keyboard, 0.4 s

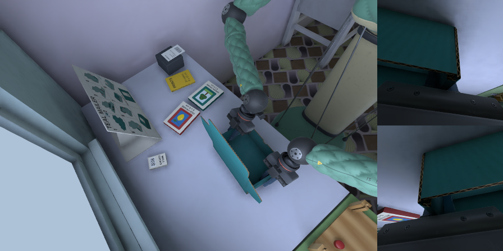R 83 812 393, -42 88 -23, 48 0 -88, 14. L 195 813 193, -43 87 -23, 48 0 -88, 15. Base. Camera 839, -11 87 49, 99 12 0

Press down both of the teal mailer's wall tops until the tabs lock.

R> d2 r3 w2 L> d2 r3 w2
